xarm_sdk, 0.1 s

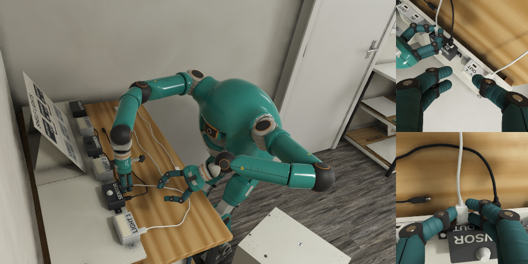R 613 32 67, -1 7 -100, 20 98 7, 11, tips 0 -14 143, 12 13 146, -12 14 145. L 550 202 156, 66 -45 -60, -1 80 -60, 29, tips 0 24 145, 12 -22 147, -12 -23 147. Base. Camera 1057 827 985, -58 -58 -57, -77 63 13
right.set_servo_cartesian([613.2, 32.2, 67.2, 176.1, -1.5, 168.3])
right.set_gripper_position(72)
right.move_thumb(0.0, -14.2, 143.0)
right.move_index(11.5, 12.9, 146.1)
right.move_middle(-11.5, 14.1, 145.3)
left.set_servo_cartesian([550.2, 202.0, 156.0, -135.0, 31.3, -152.0])
left.set_gripper_position(194)
left.move_thumb(0.0, 23.5, 145.5)
left.move_index(11.5, -22.2, 146.6)
left.move_middle(-11.5, -22.7, 146.6)
base.move(0.0, 0.0, 0.0)

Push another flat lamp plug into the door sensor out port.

right.set_servo_cartesian([626.5, 27.3, 67.3, 176.1, -0.7, 167.6])
right.set_gripper_position(0)
right.move_thumb(0.0, 23.7, 114.9)
right.move_index(11.5, -22.2, 125.2)
right.move_middle(-11.5, -19.4, 126.3)
left.set_servo_cartesian([552.2, 201.8, 154.8, -135.1, 31.2, -152.1])
left.move_thumb(0.0, 22.8, 145.1)
left.move_index(11.5, -22.0, 146.5)
left.move_middle(-11.5, -22.7, 146.5)
base.move(0.2, 0.0, 0.0)
